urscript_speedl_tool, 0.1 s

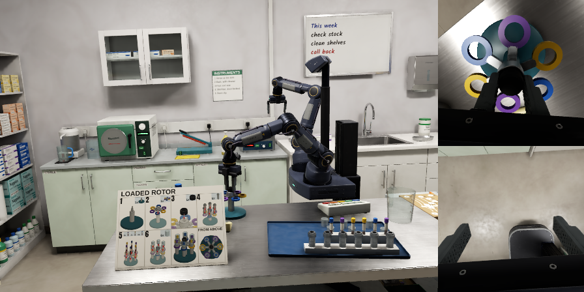R 410 267 2613, -1 96 28, 100 0 7, 110. L 33 551 1719, 0 100 0, 80 0 -60, 31. Base. Camera 690, -1 19 98, 100 4 0

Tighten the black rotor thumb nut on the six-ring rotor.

speedl(in_tool([0.000, 0.000, 0.000, 0.00, 0.00, 0.00]), a=5) # right
rq_move(0) # right
speedl(in_tool([0.000, 0.000, 0.000, 0.00, 0.00, 1.87]), a=5) # left
rq_move(203) # left
set_base([0.000, 0.000, 0.00])
